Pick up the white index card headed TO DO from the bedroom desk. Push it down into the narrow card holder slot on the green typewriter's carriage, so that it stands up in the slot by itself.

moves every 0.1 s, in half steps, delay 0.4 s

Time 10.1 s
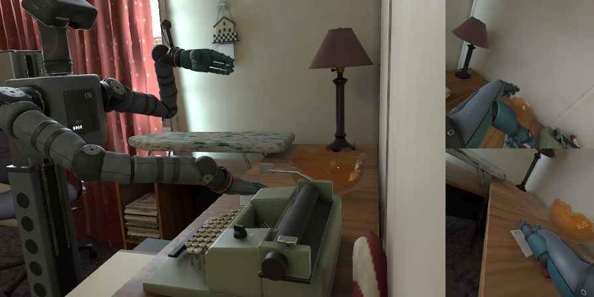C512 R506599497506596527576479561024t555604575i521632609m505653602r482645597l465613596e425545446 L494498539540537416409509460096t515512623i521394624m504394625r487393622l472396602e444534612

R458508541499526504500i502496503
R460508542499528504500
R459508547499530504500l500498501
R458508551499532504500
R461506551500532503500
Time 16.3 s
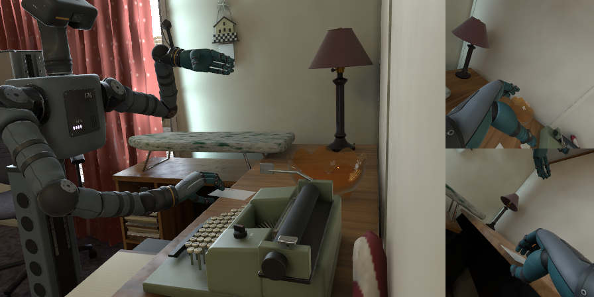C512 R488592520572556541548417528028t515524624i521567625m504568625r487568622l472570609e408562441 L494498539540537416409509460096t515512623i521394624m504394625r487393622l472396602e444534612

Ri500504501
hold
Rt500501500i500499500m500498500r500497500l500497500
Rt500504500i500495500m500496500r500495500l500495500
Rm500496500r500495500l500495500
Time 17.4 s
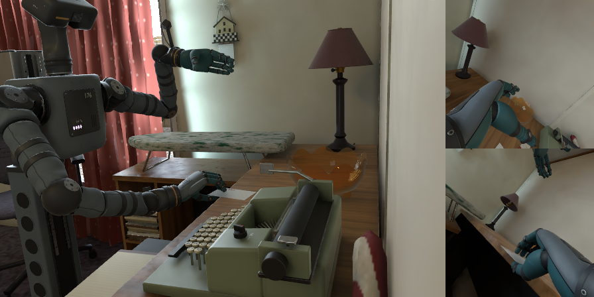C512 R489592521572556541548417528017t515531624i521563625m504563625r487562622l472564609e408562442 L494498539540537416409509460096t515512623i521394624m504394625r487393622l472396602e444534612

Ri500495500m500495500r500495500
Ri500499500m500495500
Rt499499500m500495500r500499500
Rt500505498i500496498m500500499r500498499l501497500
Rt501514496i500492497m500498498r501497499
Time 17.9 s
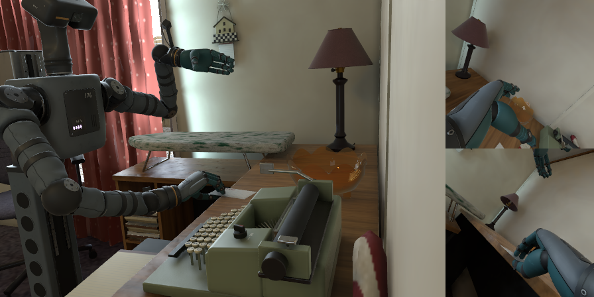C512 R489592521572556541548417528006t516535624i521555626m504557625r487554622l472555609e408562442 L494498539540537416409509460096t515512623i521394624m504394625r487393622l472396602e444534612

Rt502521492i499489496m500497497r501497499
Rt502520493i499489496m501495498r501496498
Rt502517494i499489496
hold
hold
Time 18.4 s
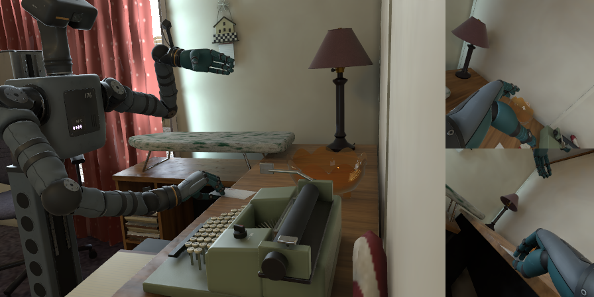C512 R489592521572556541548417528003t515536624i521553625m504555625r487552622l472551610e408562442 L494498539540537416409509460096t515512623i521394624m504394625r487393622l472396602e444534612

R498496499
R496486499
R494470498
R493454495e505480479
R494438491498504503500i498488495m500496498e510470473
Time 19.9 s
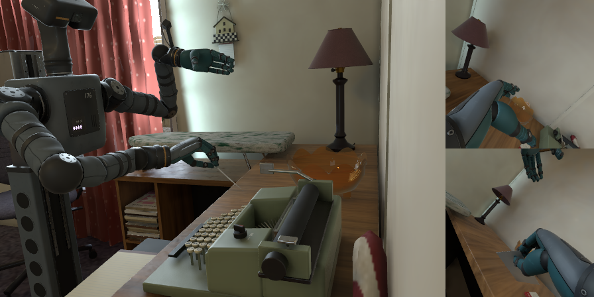C512 R488567515571565526560424527000t516541623i520552625m505552624r488550621l473550609e414547432 L494498539540537416409509460096t515512623i521394624m504394625r487393622l472396602e444534612

R505474476498506503500
R513452458497510505500
R518438444494512508500e508428469
R519428435492514511500
R522424432492516511500
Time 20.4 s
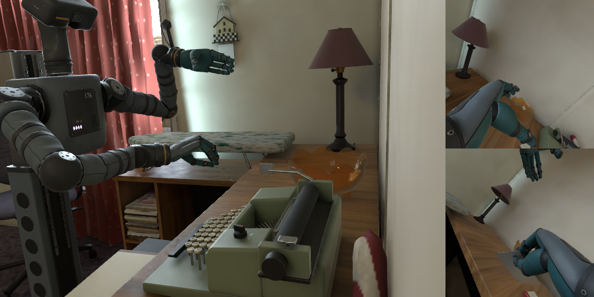C512 R488565513571566525561425527000t516541623i522552626m505552624r488550621l473549609e415545432 L494498539540537416409509460096t515512623i521394624m504394625r487393622l472396602e444534612

R523422430492516511500
R521422429492516511500
R522424427492516511500e486420485
R522428427492518511500e485424490
R524434426492518511500e485434494
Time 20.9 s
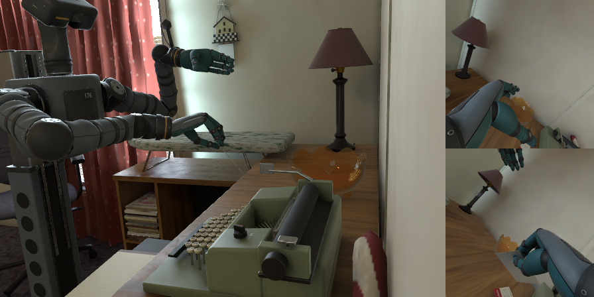C512 R494548496567574512570433523000t516541623i522552626m505552624r488550621l473549609e415528424 L494498539540537416409509460096t515512623i521394624m504394625r487393622l472396602e444534612

R526442423491518513500e487442501
R527450418491518513500
R526460415491520513500
R527474414491520513500
R529486415489520512500i498486493
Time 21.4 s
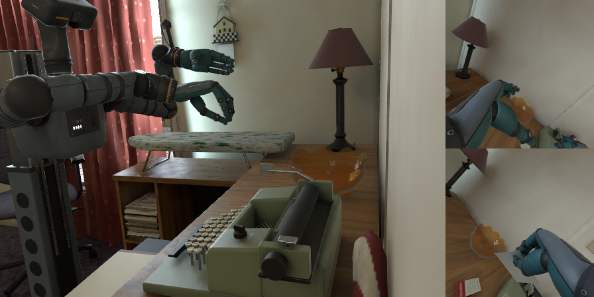C512 R501529476558581495580443516000t516541623i522552626m505552624r488550621l473549609e411507420 L494498539540537416409509460096t515512623i521394624m504394625r487393622l472396602e444535612

R529498415489520512500
R528508417491518513500
R527520418491518513500e517498514
R524530421490518510500e521502515
R525534427490518510500
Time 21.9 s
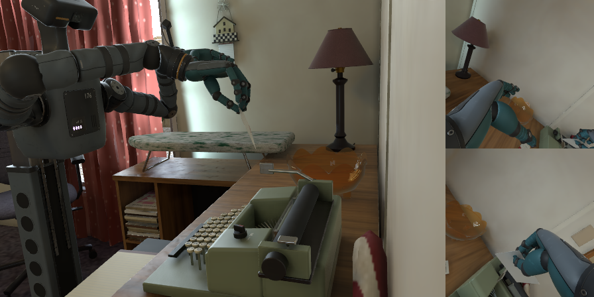C512 R509521452545586478589455505000t516541623i522551626m505552624r488550621l473549609e410498421 L494497539540537416409509460096t515512623i521394624m504394625r487393622l472396602e444534612

R525540427490516510500
R522542427490516510500
R522542427490516510500
R523538430491516509500
R521534436491514509500
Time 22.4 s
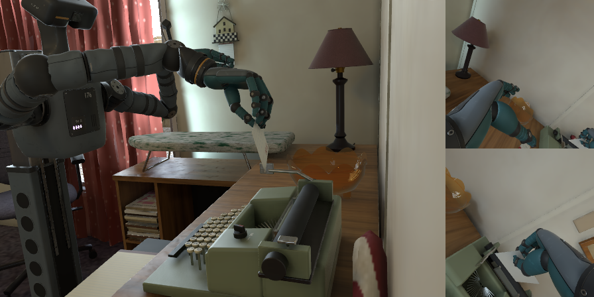C512 R517529430529588464594466493000t516541623i522551625m505552624r488550621l473549609e415498425 L494497539540537416409509460096t515512623i521394624m504394625r487393622l472396602e444535612

R515526454495510507500
R507514473498506503500
R499506487497504500500
R496502495
R497500498
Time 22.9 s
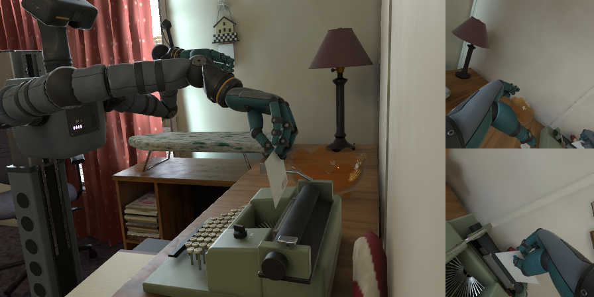C512 R523539411515588454595475482000t516541623i522551625m505552624r488550621l473549609e424504433 L494498539540537416409509460096t515512623i521394624m504394625r487393622l472396602e444535612

hold
hold
hold
hold
Rt500513495i498485493m500498499
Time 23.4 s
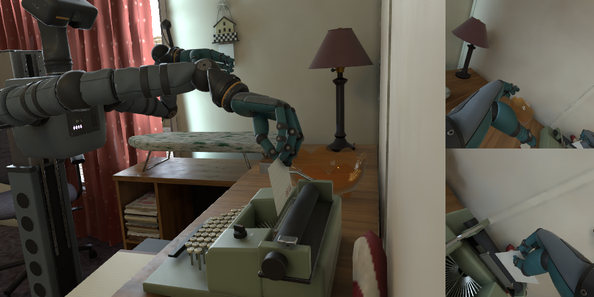C512 R524541408513587453595475480000t516541623i522551625m505552624r488550621l473549609e427506437 L494497539540537416409509460096t515512623i521394624m504394625r487393622l472396602e444535612

R493500500
hold
R493498500
Rt499515494i494488494m500499500
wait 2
R496504502496504499500
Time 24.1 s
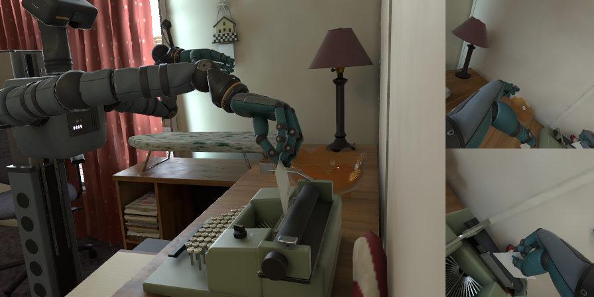C512 R524541408513587453595475480000t517539624i526549625m505551624r488551621l473549609e427506437 L494498539540537416409509460096t515512623i521394624m504394625r487393622l472396602e444535612

R498506503490508500500
R501510506484514501500
R501510506480518500500t500515495i495486494
R499508504483514500500
R496506502487510501500
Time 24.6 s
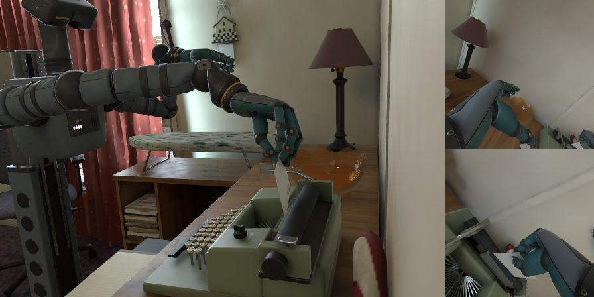C512 R524541408512586451595475479000t517540623i525550625m505552624r488551621l473549609e427506437 L494497539540537416409509460096t515512623i521394624m504394625r487393622l472396602e444535612

R494504501493506500500
hold
hold
R494504501501502498500
R493508503502504497500
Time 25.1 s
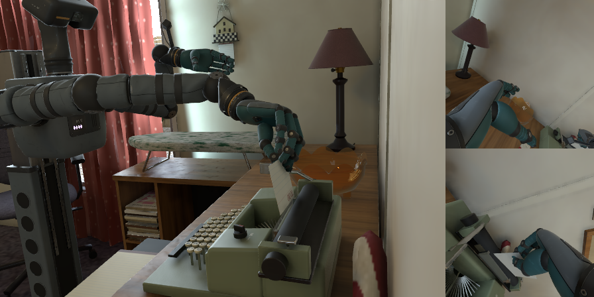C512 R525543409505578438592472472000t517539624i524549625m505552624r488551621l473549609e432509445 L494498539540537416409509460096t515512623i521394624m504394625r487393622l472396602e444535612

R494512501
R493512500
R490508500503500500500
R487506501
R492506501
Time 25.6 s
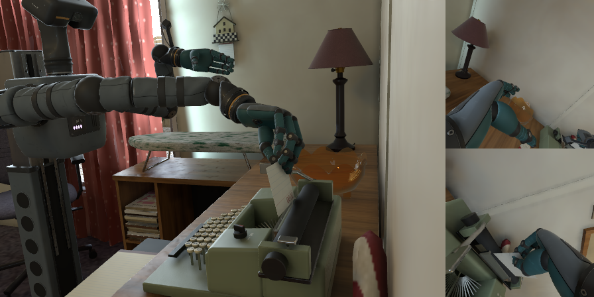C512 R524545410504578438591471469000t517539624i524549625m505552624r488551621l473549609e432509446 L494497539540537416409509460096t515512623i521394624m504394625r487393622l472396602e444535612

R496508499
R500510497501500498500
R501512496504500498500
R500512493506500495500
R500510493507500493500
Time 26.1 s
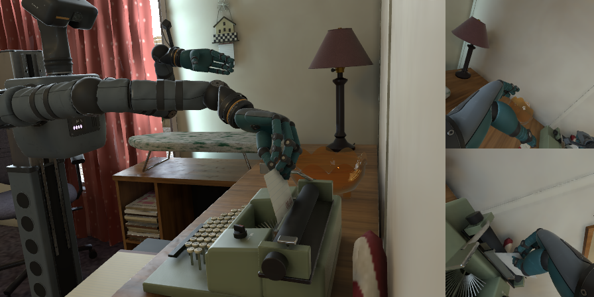C512 R523547410504579439590471469000t517539624i524549625m505552624r488551621l473549609e431510444 L494497539540537416409509460096t515512623i521394624m504394625r487393622l472396602e444535612

R500510490509500491500
R499510492509500491500i495487493r501495498
R497506493506500492500
R496504495503500495500t501517493r501494497
hold
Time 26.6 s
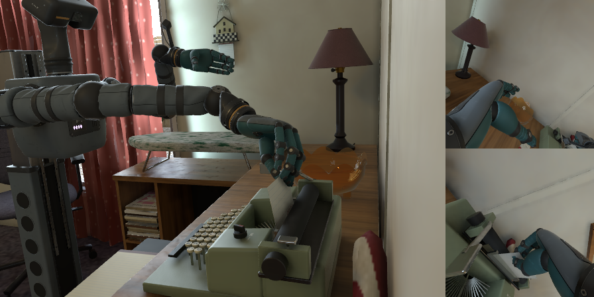C512 R525550409507581442589469467000t517539624i524549625m505552625r488552622l473549609e432512445 L494498539540537416409509460096t515512623i521394624m504394625r487393622l472396602e444535612

hold
hold
R496500499t501513496i494492496m500501500r500497498
R496496499t501509497i494495497
R494494498t500507498i495497498r500497499
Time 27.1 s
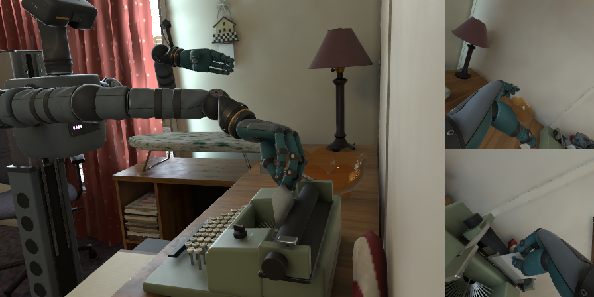C512 R526552407511583446588467466000t516538624i526547624m505552624r488552622l473549609e431513443 L494498539540537416409509460096t515512623i521394624m504394625r487393622l472396602e444535612

R494492498t501505499i498498500r501498499
R496490499t501504499i499499500
Rt501503499i500499500
R494496501i500499499
Ri500501500
Rt500504499i500502500
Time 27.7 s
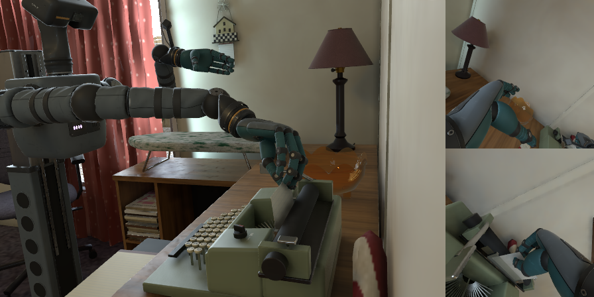C512 R526551407511584446588467466000t516538624i521550625m505553625r487553622l473549609e431513443 L494497539540537416409509460096t515512623i521394624m504394625r487393622l472396602e444534612

hold
Rt501507498
R496496499501500498500t502515495i500497498m500498499r500498499
R496494499t503524490i500492496m500495498r500497498
R497490500501500498500t503528487i499490494m500494497r500496498
R497490500502500497500t503529488i499489495m500494498
R498492499
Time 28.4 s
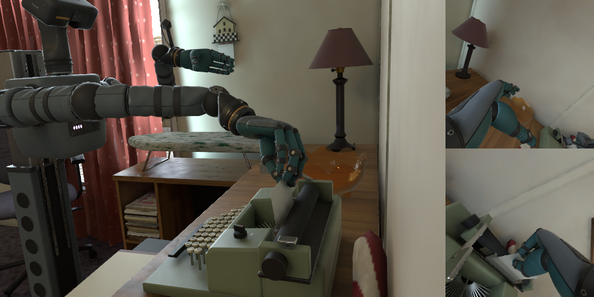C512 R526550407511584446588467466000t516536625i520549625m505553625r488552621l473549609e431512443 L494497539540537416409509460096t515512623i521394624m504394625r487393622l472396602e444535612

R498494499501500496500t504527488i499487494m500494497r501495498
R500500500m500493496r501494497
R498504499501500496500
R498510499500500497500
R498512499498500496500
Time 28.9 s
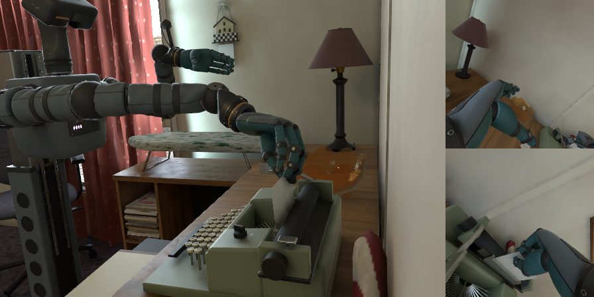C512 R526549407512584447587466465000t515539624i522549625m504551624r487553621l473549609e431512443 L494497539540537416409509460096t515512623i521394624m504394625r487393622l472396602e444535612

R498512499
R497512498
R496512499
R496510499501500498500
R497508498
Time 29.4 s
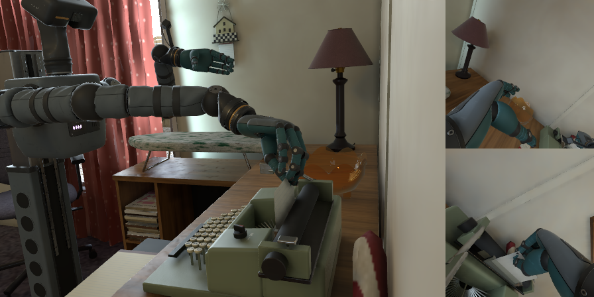C512 R527550407514584447587464466000t515539624i522548625m503551624r487554622l473549609e431513443 L494497539540537416409509460096t515512623i521394624m504394625r487393622l472396602e444535612

R497508498
Rm502492496
hold
hold
R497506498t504520492i498491496m500494497r501497499
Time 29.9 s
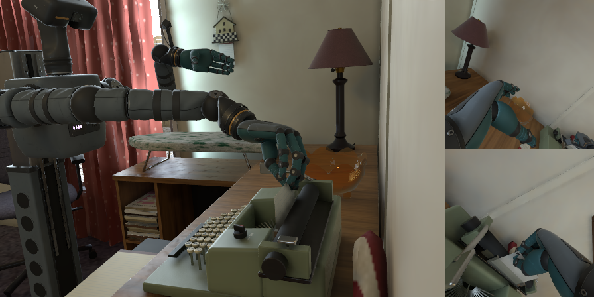C512 R527552407515584448587463466000t515539624i522548625m503551624r487554622l473549609e431514443 L494497539540537416409509460096t515512623i521394624m504394625r487393622l472396602e444535612

R497504498t504514495i498494498m499496498
R494502498t503511496i498496498r501498499
R494500498t503508498i499497499m500497499r500498499
R495498497t503507498i499498499
R495496497t503507498i500499499m500499499
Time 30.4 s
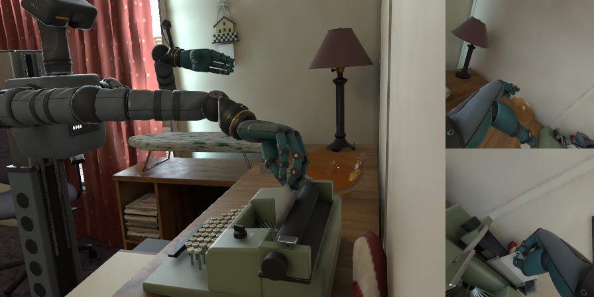C512 R527552407515584447587463466000t515539624i522549625m505552625r487555622l473549609e431514443 L494498539540537416409509460096t515512623i521394624m504394625r487393622l472396602e444534612

R494494498t502506499
R496492499t502506499i501500500m499500500
Rt502505499i500501500
Ri500501500
Rm501500500
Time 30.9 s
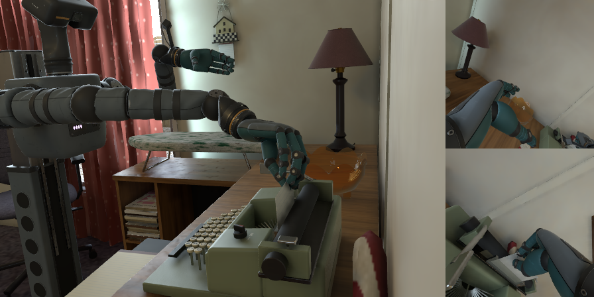C512 R527551407514584448586464465000t515536625i521549625m504551624r487554621l473549609e431514442 L494498539540537416409509460096t515512623i521394624m504394625r487393622l472396602e444534612

Rm501501500
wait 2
R492498501499500502500t502511497i500499500m500499500
R489496505495500504500t503518494i499496498m500497499e504492505
R490492507493500507500t503524491i499492497m500495498r500498499
R490490510490500510500t503521491i499491496
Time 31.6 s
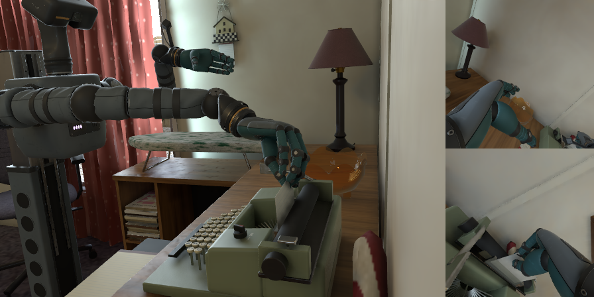C512 R527550407514584448586463465000t515535625i521549625m504552625r487554621l473549609e431513442 L494497539540537416409509460096t515512623i521394624m504394625r487393622l472396602e444535612

R490488510492500511500t503520492i499489496m500494497r501497499
R489486509493500510500
R492482504495500507500
R494482501496500502500
R497484500
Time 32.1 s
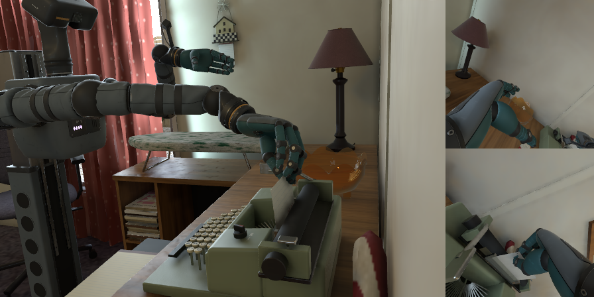C512 R526549409509581442589467468000t516540624i521550626m504552625r487554621l473549609e431511444 L494497539540537416409509460096t515512623i521394624m504394625r487393622l472396602e444534612

R496486499
R496490499
R494494498
hold
hold
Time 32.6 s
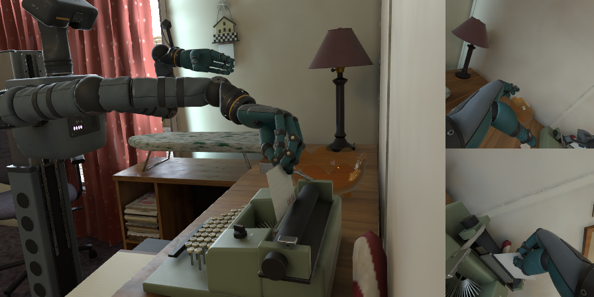C512 R525544409506579440590470469000t516540624i520550626m504551625r488552621l473549609e432509446 L494497539540537416409509460096t515512623i521394624m504394625r487393622l472396602e444534612

R494500501
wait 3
R493502500498496503500
R492504501497494505500
R492504501498496503500
R493506503499498502500
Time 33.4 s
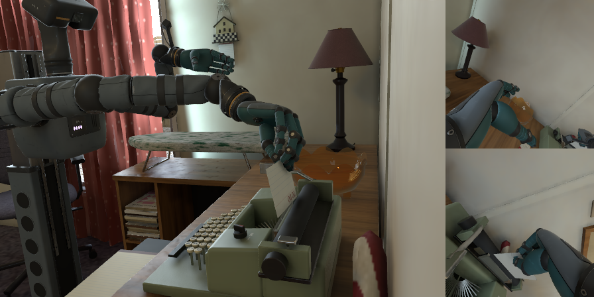C512 R525543409506580440590469469000t516540624i520550626m504551624r488552621l473549609e432509446 L494497539540537416409509460096t515512623i521394624m504394625r487393622l472396602e444534612

R494510501
R493510500
R490506500
R487504501503500500500
R490506500t502519492r499500500
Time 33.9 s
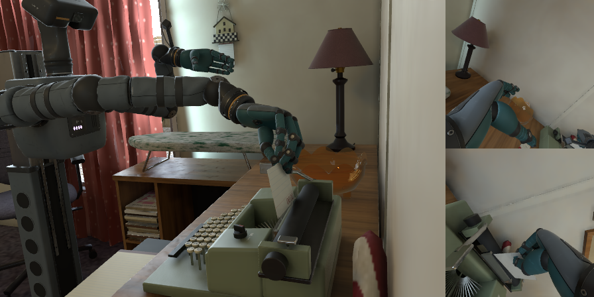C512 R525545410506578438592471472000t516540624i520550626m504551624r488552621l473549609e431509444 L494497539540537416409509460096t515512623i521394624m504394625r487393622l472396602e444534612

R496508499
R500512497501500498500
R502512494504500498500
R503510492508500496500t501519492r501499500
R504510491510500493500
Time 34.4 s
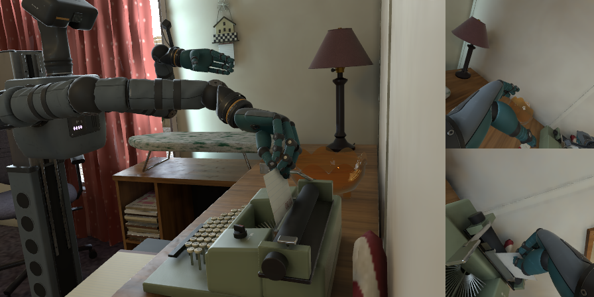C512 R524547410506579439592472472000t516540624i520550626m504551624r488552621l473549609e430509442 L494497539540537416409509460096t515512623i521394624m504394625r487393622l472396602e444534612

R503510490509500491500
R501510491506500492500
R500508493505500493500
R498506496502500494500
R497508498
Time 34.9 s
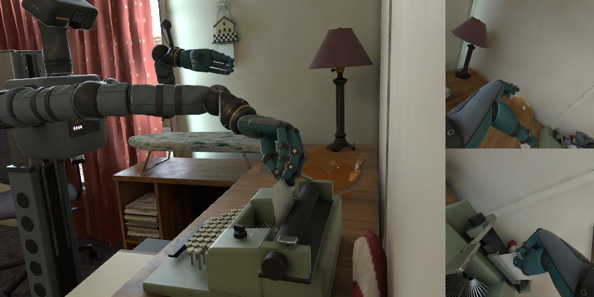C512 R526550408509582444591470470000t515539624i520550625m504551624r488553621l473549609e431512444 L494498539540537416409509460096t515512623i521394624m504394625r487393622l472396602e444534612

R495508497501500498500
hold
R497508498
hold
hold
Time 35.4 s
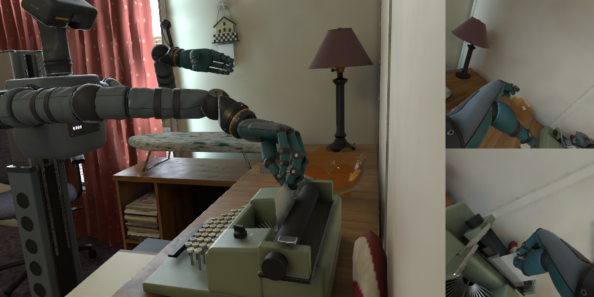C512 R527552407512583446589467469000t515539624i520549625m504551624r488553622l473549609e431513443 L493497539540537416409509460096t515512623i521394624m504394625r487393622l472396602e444534612

R497506498t503515494i500493497m501497498
R497504498t501505498i500498499m500499499r500499500
R497502498t500499500i500501500m500501500r500501500
R494500498t500498500r500501500l500502500
Rt500498500i500502500m500501500r500502500l500503500
R493498500t500498500i500502500m500502500r500502500l500504500
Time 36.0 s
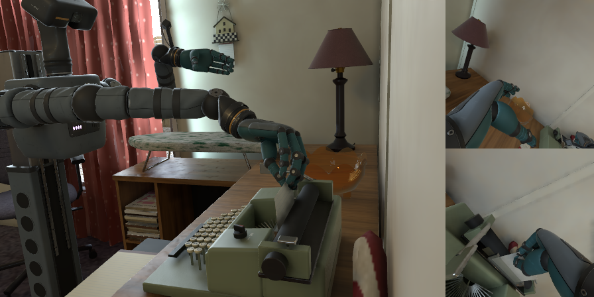C512 R527552407512584447589467469000t514539624i520549625m504551625r488554622l473549609e431513444 L494497539540537416409509460096t515512623i521394624m504394625r487393622l472396602e444534612

Rt500495500i499507500m500506500r500505500l500506500
R494494501t501490500i500515501m500512500r500508499l500513500
R493490500t501486500i500516500m500513500r500513500l500516500
R492484501500500497500t501483500i501518500m500514500r500517500l500519500
R492472501t500489500i501513499m500513500l500512500
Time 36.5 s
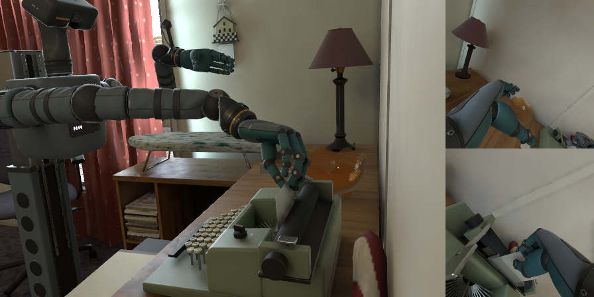C512 R527552407512584447589467469001t514536624i521551625m504553625r488556622l473552609e431513443 L494498539540537416409509460096t515512623i521394624m504394625r487393622l472396602e444534612

R489458502499500494500t500495500m500509501r500508500l500510500
R484448506497500493500i500503500
R475444507496500492500e474462471
R461450514495500489500
R444460519496500485500
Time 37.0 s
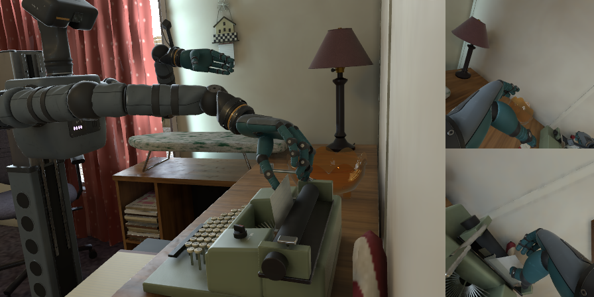C512 R526549407513583446589466469036t515519624i521572626m504570625r488573622l473572610e430511441 L494498539540537416409509460096t515512623i521394624m504394625r487393622l472396602e444534612

R436466523494500484500
R434466524493500483500
R443472521495500487500
R461482514497500490500e474486484
R480490508e491492496
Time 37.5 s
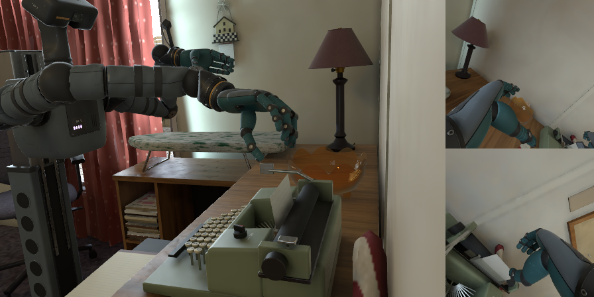C512 R519535411522579443585456471045t515517624i521577625m504577626r488578622l473579610e420501430 L494497539540537416409509460096t515512623i521394624m504394625r487393622l472396602e444535612

R490496503
hold
hold
hold
hold
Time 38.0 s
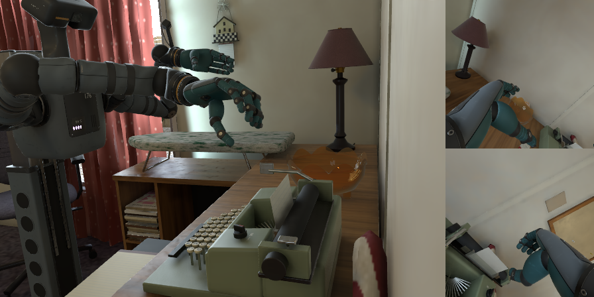C512 R507528415531573440579445474045t515517624i521577625m504577626r488578622l473579610e410498422 L494497539540537416409509460096t515512623i521394624m504394625r487393622l472396602e444535612

hold
R500500500
hold
R498500499
hold
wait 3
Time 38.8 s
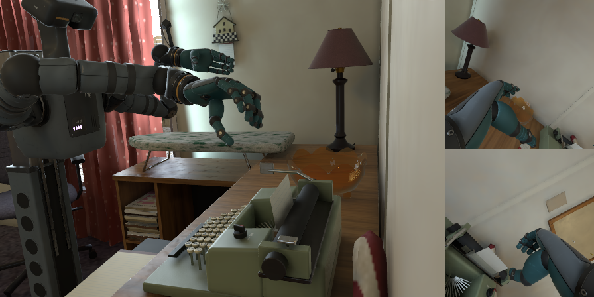C512 R507528415530574440580445473045t515517624i521577625m504577626r488578622l473579610e411498422 L494497539540537416409509460096t515512623i521394624m504394625r487393622l472396602e444534612

hold
hold
hold
hold
hold
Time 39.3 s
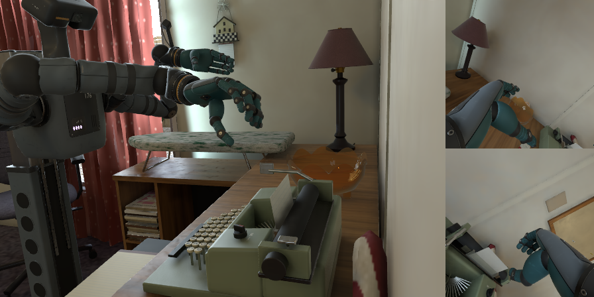C512 R507528415530574440579445473045t515517624i521577625m504577626r488578622l473579610e411498422 L494497539540537416409509460096t515512623i521394624m504394625r487393622l472396602e444534612

hold
hold
hold
hold
hold
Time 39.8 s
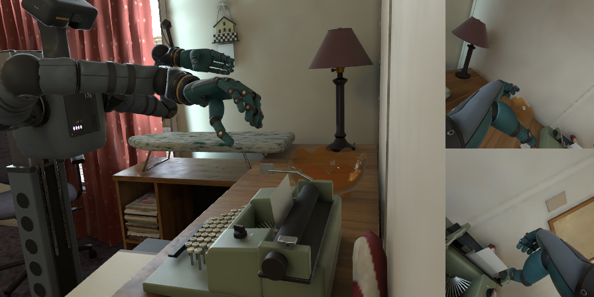C512 R507528415530574440579445473045t515517624i521577625m504577626r488578622l473579610e411498422 L494497539540537416409509460096t515512623i521394624m504394625r487393622l472396602e444534612

done
